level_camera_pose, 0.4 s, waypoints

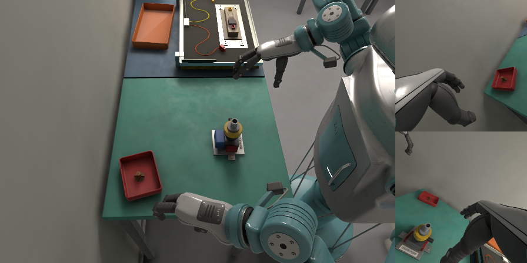R 177 539 530, -25 97 -8, -97 -24 8, 96, tips 15 -13 123, 24 106 124, 7 106 126. L -16 539 148, -34 94 4, 89 34 -29, 60, tips 15 -9 124, 24 -84 125, 6 -84 125. Base. Camera 767, 2 84 55, 100 -3 0
R544635382475597492403476508096t500500500i500500500m500500500 L496635287466594504589534471060t500500500i500500500m500500500 B500500500

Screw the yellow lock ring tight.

done
